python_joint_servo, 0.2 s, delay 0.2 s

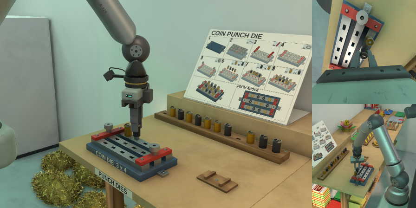R joints 20 29 -12 118 11 34 21, 426 -222 79, 0 0 -100, 87 49 0, 22. Torso joints 474. Base. Camera -116 -861 405, 67 69 -29, 72 -69 1
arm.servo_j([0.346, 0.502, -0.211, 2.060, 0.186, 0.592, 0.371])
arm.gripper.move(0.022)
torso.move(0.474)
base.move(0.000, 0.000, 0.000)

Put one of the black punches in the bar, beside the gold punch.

arm.servo_j([0.352, 0.520, -0.204, 2.063, 0.194, 0.572, 0.364])
arm.gripper.move(0.000)
